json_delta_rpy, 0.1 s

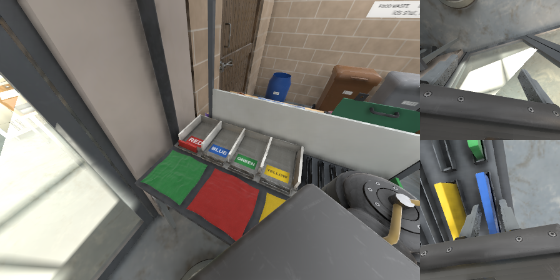R -141 -808 35, 15 -25 -96, -87 -50 -1, 34. L 355 436 335, 0 0 -100, 0 100 0, 110. Base. Head -32 43. Camera 121 -44 642, 62 -38 -68, -52 -85 0

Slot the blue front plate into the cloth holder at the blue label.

{"right": {"position": {"x": 0.1, "y": -0.2, "z": -0.4}, "grip": 0.00}}
